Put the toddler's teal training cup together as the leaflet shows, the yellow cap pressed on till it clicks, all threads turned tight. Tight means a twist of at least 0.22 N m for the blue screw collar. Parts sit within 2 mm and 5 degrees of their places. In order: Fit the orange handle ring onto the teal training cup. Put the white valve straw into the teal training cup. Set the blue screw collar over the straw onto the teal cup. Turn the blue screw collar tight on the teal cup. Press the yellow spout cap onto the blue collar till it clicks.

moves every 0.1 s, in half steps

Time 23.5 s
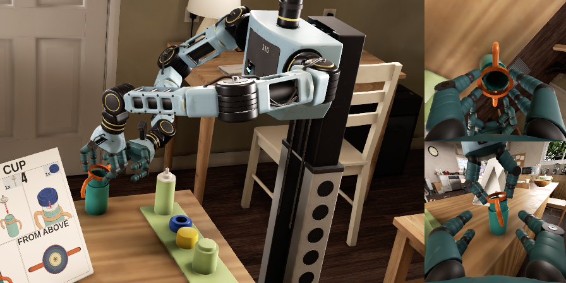C525 R465715656457510410410500544075t519455631i519546631m481546631r481454631e493677775 L454708635480598510412478543044t519530630i519470631m481469631r481531631e533635601

L491502506
L489502508494500489500
L491506508487502478500
L493508505484502469500
L495512505484500469500t499491499i501514497m501516496r501484496
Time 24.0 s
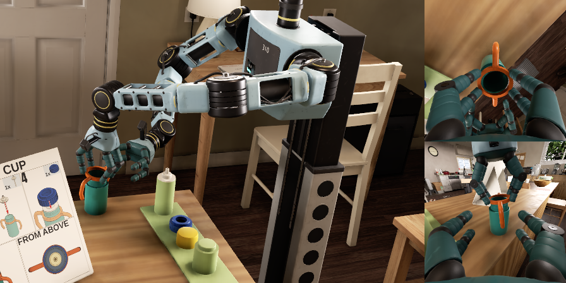C525 R465715656457510411410500544075t519455631i519546631m481546631r481454631e493677775 L452709636492600504411491544044t519530630i519470631m481469631r481531631e528636608

L501516504487500476500i501514497m501516496r501484496
L504520501i501514497m501516496r501484497
L506522499i501514497m501516497r501484497
L506520499i501514497m501516497r501484497
L506516499i501514497m501516496r501484496
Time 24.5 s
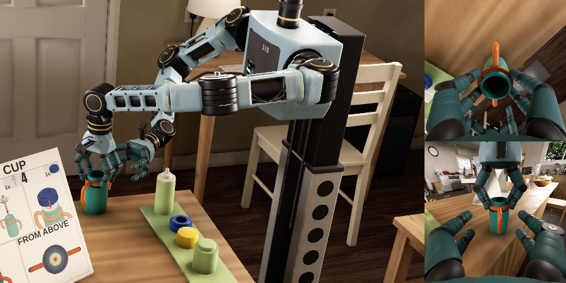C525 R465715656457510410410500544075t519455631i519546631m481546631r481454631e493677775 L452713636500600500410500544044t519530631i519470631m481469631r481531631e524639617

L504510499i501514497m501516496r501484496
Li501514497m501516496r501484496
L502502500i501514496m501516496r501484496
Li501514497m501516497r501484497
Li501514497m501516496r501484497
Li501514497m501516496r501484496
Li501514497m501516496r501484496
Li501514497m501516496r501484496
Li501514497m501516496r501484496
L504498501i501514497m501516496r501484497
Li501514497m501516496r501484497
Li501514497m501516496r501484496
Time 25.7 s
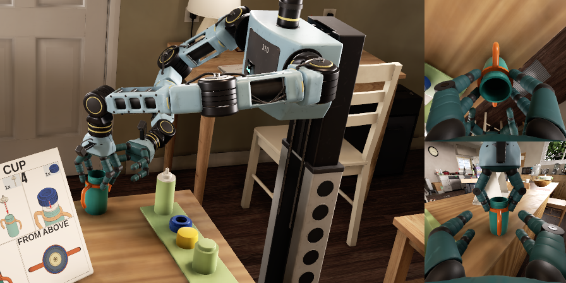C525 R465715656457510410410500544075t519455631i519546631m481546631r481454631e493677775 L452714636500600500410500544044t519530631i519470631m481469631r481531631e524639617

Li501514497m501516496r501484496
Li501514497m501516496r501484496
Li501514497m501516496r501484496
L504498499i501514497m501516496r501484496
Li501514497m501516496r501484496
Li501514497m501516496r501484496
Li501514497m501516496r501484496
Li501514497m501516496r501484496
Li501514497m501516497r501484497
Li501514497m501516497r501484497
R502500500 Lt500495499i501507499m501508499r501492499
R500504500 L504496499t500501500i500499500m500500499r500500499
R498510500 L504488499t500502500i500498500m500498500r500502500
R496518501 L504474499t500504500i500496500m500496500r500504500
